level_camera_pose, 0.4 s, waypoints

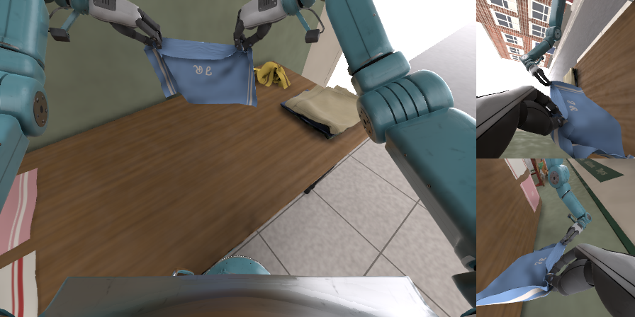R 21 184 525, -25 81 53, -97 -21 -13, 0, tips 18 49 121, 21 63 124, 4 43 123. L -241 183 528, 27 81 52, -96 22 16, 0, tips 16 -48 123, 21 -61 124, 4 -55 125. Base. Head 0 55. Camera 1278, 0 82 57, 100 0 0
R505546381475581553403479487000t500500500i500500500m500500500 L440546382527581552404522516000t500500500i500500500m500500500 B500500500 E500500

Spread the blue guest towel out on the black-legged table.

R505544384475579556403479487000t502526484i499480491m502493495 L440544385527580554404522516000t505470480i499518492m501513494
